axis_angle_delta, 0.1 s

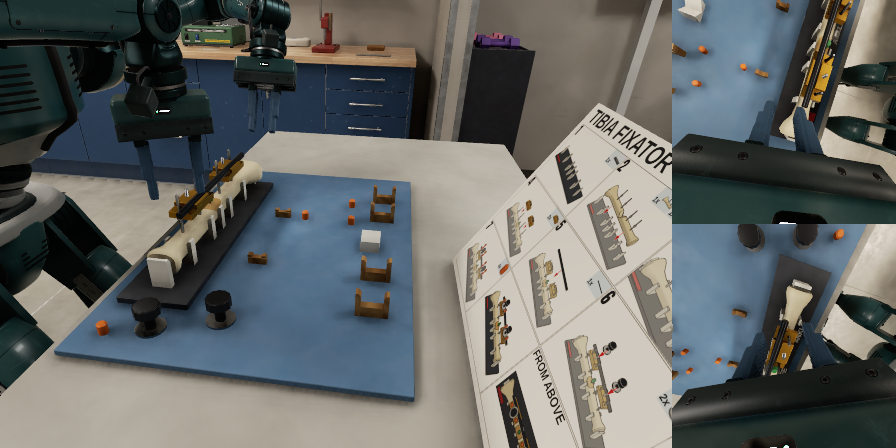R 390 -122 993, 0 1 -100, -86 -51 -1, 48. L 425 153 1003, 1 -46 -89, -99 -11 5, 26. Base. Camera 679 -619 1225, -12 87 -47, 99 15 2

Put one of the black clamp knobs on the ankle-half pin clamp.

right position: 0.2 -6.0 -1.4; rotation: -0.03 0.00 1.00 14.5
left position: -3.1 -0.3 -1.2; rotation: -0.77 -0.26 -0.58 7.8
